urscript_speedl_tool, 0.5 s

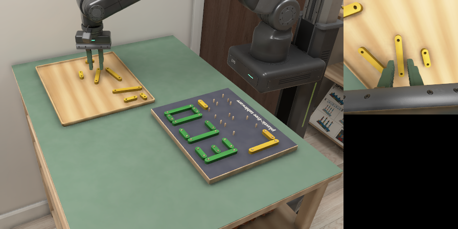R -241 604 1100, -1 100 0, -100 0 -7, 24. Base. Camera 654, 2 59 81, 100 -3 0

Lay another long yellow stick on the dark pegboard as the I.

speedl(in_tool([0.002, -0.002, 0.008, 0.00, 0.00, 0.00]), a=5)
rq_move(200)
set_base([0.000, 0.000, 0.000])
